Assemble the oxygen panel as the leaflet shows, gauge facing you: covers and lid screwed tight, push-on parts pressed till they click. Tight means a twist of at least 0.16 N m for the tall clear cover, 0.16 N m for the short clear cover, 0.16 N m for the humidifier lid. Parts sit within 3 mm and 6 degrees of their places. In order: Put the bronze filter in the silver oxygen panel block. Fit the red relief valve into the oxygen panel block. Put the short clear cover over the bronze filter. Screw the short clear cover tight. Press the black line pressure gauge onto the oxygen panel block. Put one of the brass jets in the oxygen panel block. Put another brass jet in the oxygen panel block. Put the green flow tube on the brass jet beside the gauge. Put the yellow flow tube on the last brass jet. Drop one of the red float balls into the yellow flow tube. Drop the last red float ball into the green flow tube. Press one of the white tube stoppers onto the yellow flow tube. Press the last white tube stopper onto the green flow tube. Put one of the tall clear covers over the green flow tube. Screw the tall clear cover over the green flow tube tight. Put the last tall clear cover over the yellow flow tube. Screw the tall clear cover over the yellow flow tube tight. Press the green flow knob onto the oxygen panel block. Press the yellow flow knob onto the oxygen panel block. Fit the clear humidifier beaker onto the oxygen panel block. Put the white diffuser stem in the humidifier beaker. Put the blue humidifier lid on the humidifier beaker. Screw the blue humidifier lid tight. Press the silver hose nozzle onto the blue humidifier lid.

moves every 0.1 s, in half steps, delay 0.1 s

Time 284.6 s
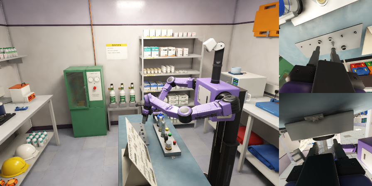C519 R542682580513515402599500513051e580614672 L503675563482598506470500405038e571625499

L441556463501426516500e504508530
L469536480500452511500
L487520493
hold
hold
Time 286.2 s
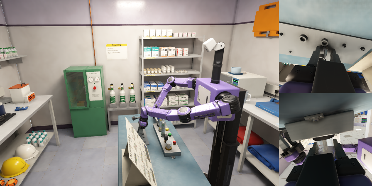C519 R542682580513515402599500513051e580614672 L494698557473596496513500401038e574630509

hold
hold
hold
L499500501
hold
hold
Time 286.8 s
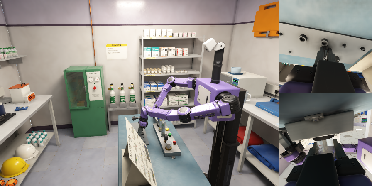C519 R542682580513515402599500513051e580614672 L494698557473596496513500401016e574630508

hold
hold
L501476501500502500500e497500486
L510448507500504500500e494494472
L531416520500508500500e489488452
L559398534500512500500e488482445
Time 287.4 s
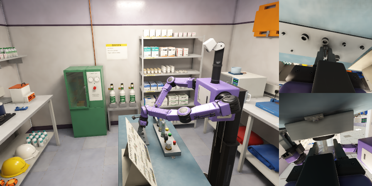C519 R542682580513515402599500513051e580614672 L495693558473596497512500401016e573629505

L583394550500514497500e490480450
L600398559500514497500e493478462
L609404564500514497500e493478482
L613408568499514499500e493472496
L616412568499516499500e491466506
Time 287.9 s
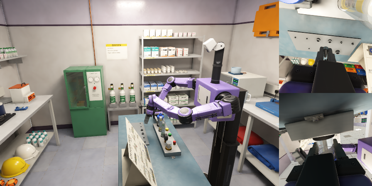C519 R542682580513515402599500513051e580614672 L510674567472596500503501400016e571626497

L617418570499516499500e491460517
L611432567500516497500e493464524
L599448560500516497500e494466528
L572478544500514497500e497482523
L547504527499510499500e500498514
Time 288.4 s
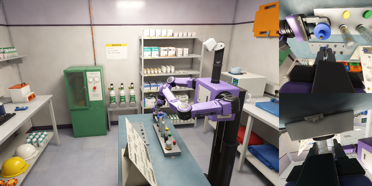C519 R542682580513515402599500513051e580614671 L534657581473596503492501400016e570619499

L521516513e503512506
Le503512503
L501504501
hold
hold
